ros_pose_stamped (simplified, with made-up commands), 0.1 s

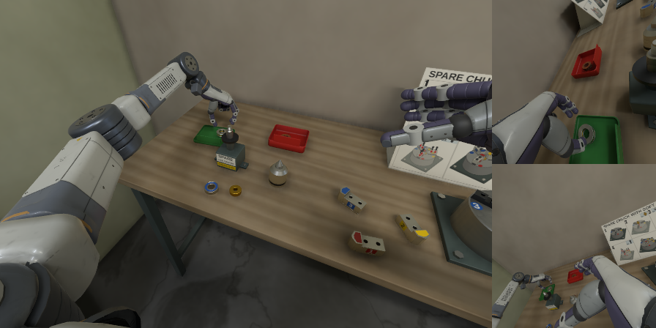R 421 -43 1183, 21 88 -42, 97 -22 1, 96, tips 15 -12 123, 21 106 124, 4 106 125, -13 107 122, -28 104 102. L 715 394 900, 0 0 -100, -69 73 -1, 47, tips 15 -16 124, 23 -78 126, 6 -78 125, -10 -40 66, -21 -40 59. Camera 126 35 1320, 67 31 -68, 42 -91 0
right_pose: {position: {x: 0.4207, y: -0.0427, z: 1.1833}, orientation: {x: -0.656, y: -0.528, z: -0.425, w: 0.332}}
right_gripper: {position: 0.0960}
right_thumb: {thumb_x: 0.0149, thumb_y: -0.0120, thumb_z: 0.1231}
right_index: {index_x: 0.0211, index_y: 0.1056, index_z: 0.1242}
right_middle: {middle_x: 0.0039, middle_y: 0.1063, middle_z: 0.1253}
right_ring: {ring_x: -0.0126, ring_y: 0.1067, ring_z: 0.1216}
right_little: {little_x: -0.0282, little_y: 0.1043, little_z: 0.1022}
left_pose: {position: {x: 0.7155, y: 0.3936, z: 0.9000}, orientation: {x: -0.370, y: 0.929, z: -0.002, w: 0.002}}
left_gripper: {position: 0.0470}
left_thumb: {thumb_x: 0.0150, thumb_y: -0.0159, thumb_z: 0.1244}
left_index: {index_x: 0.0233, index_y: -0.0777, index_z: 0.1257}
left_middle: {middle_x: 0.0061, middle_y: -0.0780, middle_z: 0.1252}
left_ring: {ring_x: -0.0097, ring_y: -0.0401, ring_z: 0.0658}
left_little: {little_x: -0.0212, little_y: -0.0396, little_z: 0.0594}

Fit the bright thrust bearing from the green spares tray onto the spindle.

right_pose: {position: {x: 0.4208, y: -0.0432, z: 1.1833}, orientation: {x: -0.656, y: -0.528, z: -0.425, w: 0.332}}
left_pose: {position: {x: 0.7130, y: 0.4019, z: 0.8910}, orientation: {x: -0.370, y: 0.929, z: -0.001, w: 0.001}}
left_gripper: {position: 0.0472}
left_thumb: {thumb_x: 0.0150, thumb_y: -0.0161, thumb_z: 0.1244}
left_index: {index_x: 0.0232, index_y: -0.0779, index_z: 0.1257}
left_middle: {middle_x: 0.0064, middle_y: -0.0776, middle_z: 0.1252}
left_ring: {ring_x: -0.0098, ring_y: -0.0403, ring_z: 0.0653}
left_little: {little_x: -0.0209, little_y: -0.0395, little_z: 0.0592}
